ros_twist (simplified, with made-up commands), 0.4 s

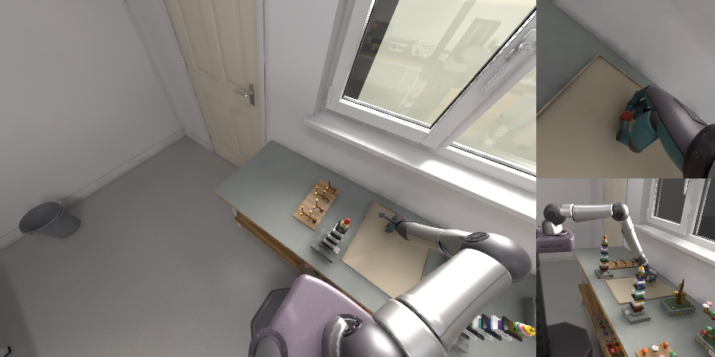R 681 -90 9, 0 0 -100, 100 -7 0, 5, tips 18 32 106, 19 60 107, 6 44 71, -10 40 63, -21 39 57. Base. Camera 2 198 932, 47 37 -80, 61 -79 0

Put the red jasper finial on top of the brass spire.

twist: {linear: {x: 0.000, y: 0.002, z: 0.082}, angular: {x: 0.00, y: 0.00, z: 0.00}}
gripper: {position: 0.002}
thumb: {thumb_x: 0.000, thumb_y: 0.000, thumb_z: 0.000}
index: {index_x: -0.001, index_y: -0.004, index_z: 0.000}
middle: {middle_x: 0.000, middle_y: 0.000, middle_z: -0.007}
ring: {ring_x: 0.000, ring_y: 0.000, ring_z: -0.007}
little: {little_x: 0.002, little_y: 0.003, little_z: -0.003}
cmd_vel: {linear: {x: 0.000, y: 0.000}, angular: {z: 0.000}}
